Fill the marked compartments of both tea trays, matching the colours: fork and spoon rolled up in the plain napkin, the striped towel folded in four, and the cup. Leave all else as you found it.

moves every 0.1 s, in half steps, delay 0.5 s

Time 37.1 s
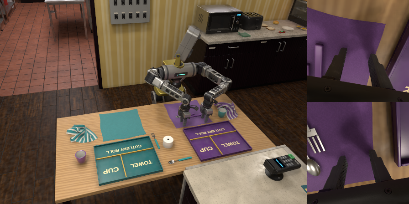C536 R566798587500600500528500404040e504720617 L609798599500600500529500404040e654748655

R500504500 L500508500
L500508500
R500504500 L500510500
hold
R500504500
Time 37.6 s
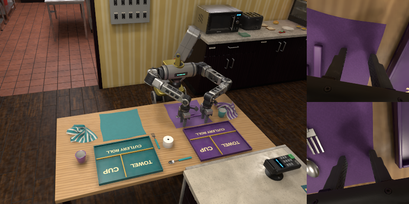C536 R566798587500600500528500404040e504721617 L609798599500600500529500404040e654749655

R499506498 L500508500
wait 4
R500506500500500500495 L500508500502500499495
R499506503 L499508503
R497506504500500500495 L498508505500500500495
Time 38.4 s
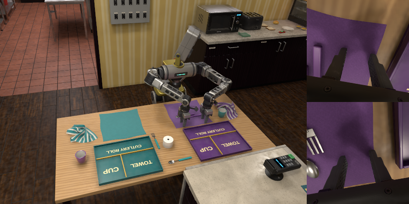C536 R566799587500600500529500404040e504721617 L609799599500600499529500404040e654749655

R497506506 L498508505
R497506506501500502495 L498508505500500500495
R497506506 L498508508
R498506505500500500495 L499508507502500499495
R497508506 L499510507
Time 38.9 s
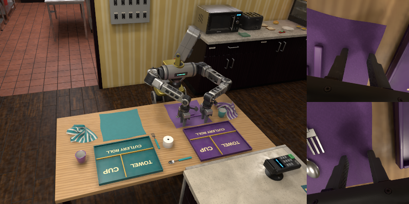C536 R566799588500600499529499404030e504721617 L608799600500600499529499404030e654749655

R497508506500500500495 L498510505502500499495
R497508506 L498510508
R497506506503500501495 L498508508501500502495
R497506506 L499510507
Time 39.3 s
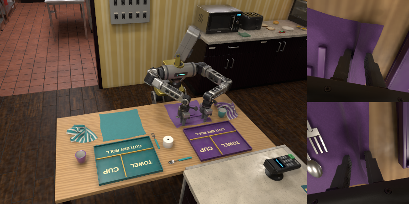C536 R565799589500600499529499404020e503720617 L608799601500600499529499404020e655749655

R498508505501500502497 L498510505502500499497
R497508506 L498510508
R497508506500500500497 L498510505502500499497
hold
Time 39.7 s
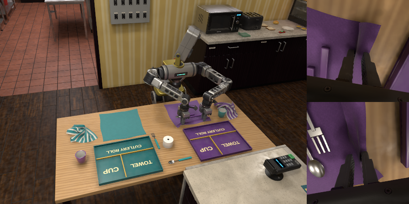C536 R565799590500600500529500404010e503720618 L608799602500600499529499404010e656749656

L501508502
R498506501
hold
R498506501501500502504 L501508502503500501504
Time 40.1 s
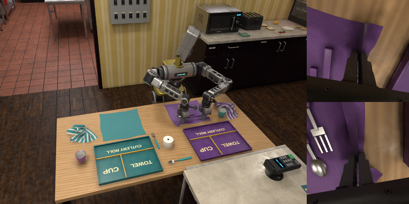C536 R565799591500600499529499404002e502720618 L607799603500600499529499404002e656749656

hold
hold
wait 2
R498504501500500500500 L499504503499500498500
R499498503497500499500 L499500503496500497500
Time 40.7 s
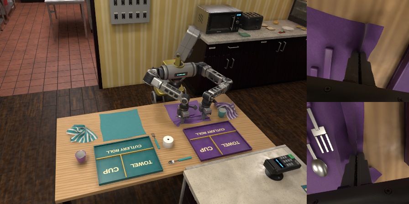C536 R565799591500600499528499404002e502719618 L607799603500600500529500404002e656749656

R497490504492500498500 L500492504492500498500
R497480504489500497500 L500482504489500497500
R500474504486500496500 L497474506486500496500
R498476505485500494500 L497476506484500495500
R497478511484498495500 L497478511483500494500
R497482515481500495500 L495482516481500495500
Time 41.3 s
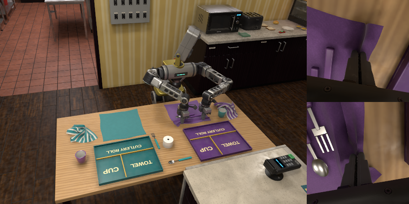C536 R565798591501600496528496404002e501718619 L607798603501600496529496404002e657749657

R495484519480500493500e477482515 L495484519480500493500
R494486522478500494500e470492512 L494486522480500493500
R494488522478500494500 L492490523478500494500
R494494522478500494500 L494494522478500494500
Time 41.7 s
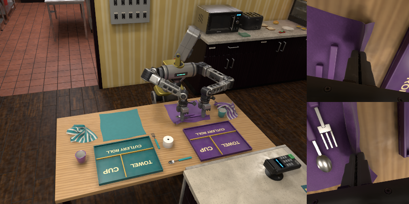C536 R564793593504599485529485405002e497713621 L607793605505599485528484406002e660746659

R492500523478500494500 L494498522478500494500
R492506523478500494500e488500502 L492504523478500494500
R492506523478500494500e488514495 L493508525478500494500
R494508522478500494500e493512495 L495508524480500493500
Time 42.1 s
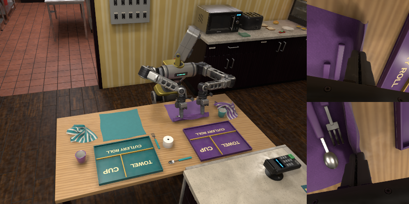C536 R563790597509595470527468409002e492710625 L605790610510595469527467409002e663744661

R493510520479500496500 L496510521480500493500
R495512519481500495500 L494512517481500495500
R495514516481500495500 L494514517483500494500
R494514515484500495500 L494512515483500494500
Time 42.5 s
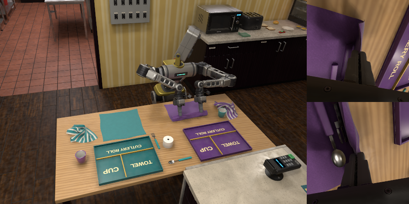C536 R561790603514587452525450417002e489710626 L603790615515586452525450417002e664744662

R497508511488500495500 L497510511486500496500
R499506507492500498500 L498506508
R500504504 L499502503497500499500
hold
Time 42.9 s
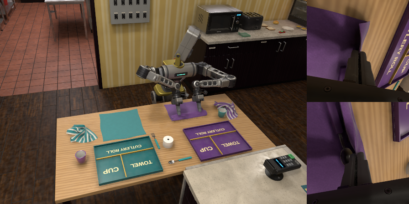C536 R560792606517579442523439424002e490712624 L602792619518579441523439424002e664746662

hold
hold
hold
R500500500499500498514 L500500500500500500514
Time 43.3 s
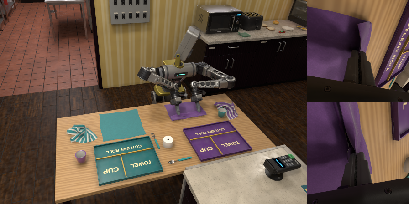C536 R560794608519575436522434428002e492713623 L602794620520575436521433429002e663747661

hold
R500500500500500500500
hold
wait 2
R498498501 L499498503
